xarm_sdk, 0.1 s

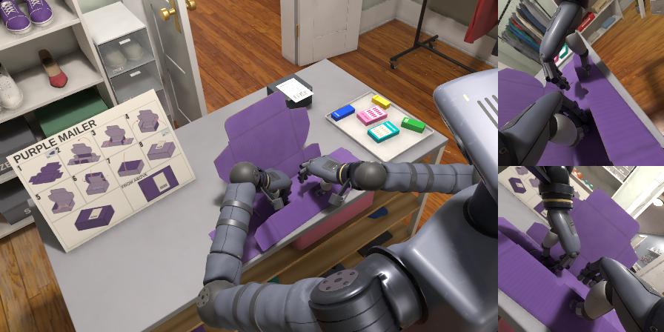R 515 -31 54, 33 9 -94, 90 25 35, 40, tips 15 20 124, 21 75 126, 4 75 126, -13 75 122, -28 77 109. L 543 62 18, 10 1 -100, -18 98 -1, 4, tips 15 -37 124, 21 -57 125, 4 -57 125, -12 -57 122, -28 -59 109. Base. Camera -120 448 988, 62 -29 -73, -50 -86 -8
right.set_servo_cartesian([514.6, -30.8, 53.9, 159.8, -0.1, 105.5])
right.set_gripper_position(357)
right.move_thumb(15.4, 20.0, 124.1)
right.move_index(21.2, 75.3, 125.8)
right.move_middle(4.1, 75.3, 125.6)
right.move_ring(-12.6, 75.4, 121.9)
right.move_little(-27.7, 77.4, 109.4)
left.set_servo_cartesian([542.6, 61.7, 18.2, -179.4, 5.6, -169.7])
left.set_gripper_position(39)
left.move_thumb(15.3, -37.4, 123.7)
left.move_index(21.4, -57.1, 125.4)
left.move_middle(4.1, -56.5, 125.0)
left.move_ring(-12.4, -57.2, 121.8)
left.move_little(-27.8, -58.5, 108.9)
base.move(0.0, 0.0, 0.0)

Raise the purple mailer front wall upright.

right.set_servo_cartesian([517.5, -33.1, 51.5, 157.4, 0.1, 106.6])
right.set_gripper_position(230)
right.move_thumb(16.6, 25.6, 123.9)
right.move_index(21.1, 74.6, 125.8)
left.set_servo_cartesian([542.1, 62.9, 9.0, -180.0, 4.8, -169.8])
left.set_gripper_position(70)
left.move_thumb(15.4, -37.1, 123.8)
left.move_index(22.1, -63.6, 127.2)
left.move_middle(4.1, -56.6, 125.0)
left.move_ring(-12.5, -57.3, 121.8)
